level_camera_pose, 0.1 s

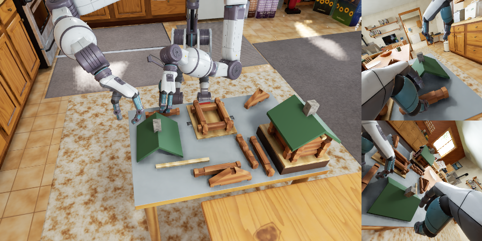R -207 649 693, -2 94 -34, 97 -6 -23, 45, tips 22 25 153, 30 90 155, 6 91 155. L -88 764 887, -23 95 -21, -23 15 96, 36, tips 21 -30 153, 29 -86 154, 5 -86 154. Base. Camera 823, 0 69 72, 100 0 0
R448662423498594466597494477045t500500500i500500500m500500500 L478691472477595479477515596036t500500500i500500500m500500500 B500500500

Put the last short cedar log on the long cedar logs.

Ri500501500 L478693472477595480477515596037
